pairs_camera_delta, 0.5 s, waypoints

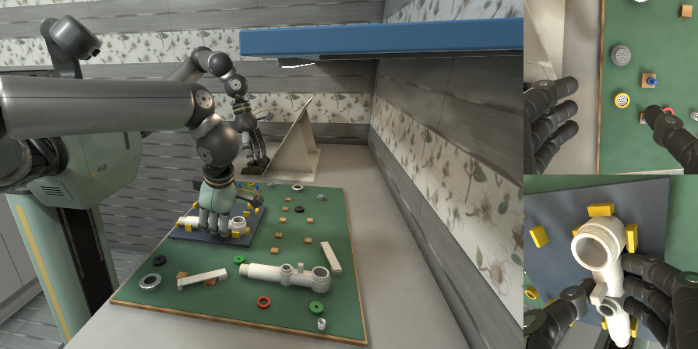R -97 112 662, -8 71 70, -26 67 -70, 20, tips 0 -20 144, 23 17 146, 0 18 146, -23 17 146. L -24 -61 940, 25 95 18, -23 24 -94, 60, tips 0 40 145, 23 -37 147, 0 -38 147, -23 -38 147. Base. Camera 397, -2 -93 -37

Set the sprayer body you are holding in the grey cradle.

R: position x=+1 y=-2 z=-4 rotation rx=-0.2 ry=-0.2 rz=+0.8 grip=+3 thumb thumb_x=+0 thumb_y=-1 thumb_z=+0 index index_x=+0 index_y=+1 index_z=+0 middle middle_x=+0 middle_y=+1 middle_z=+0 ring ring_x=+0 ring_y=+2 ring_z=+0 | L: position x=+0 y=+0 z=+0 rotation rx=+0.5 ry=+0.0 rz=+0.6 grip=-1 thumb thumb_x=+0 thumb_y=+0 thumb_z=+0 index index_x=+0 index_y=+0 index_z=-1 middle middle_x=+0 middle_y=+0 middle_z=+0 ring ring_x=+0 ring_y=+0 ring_z=+0 | base forward=+0 left=+0 turn_left=+0.0
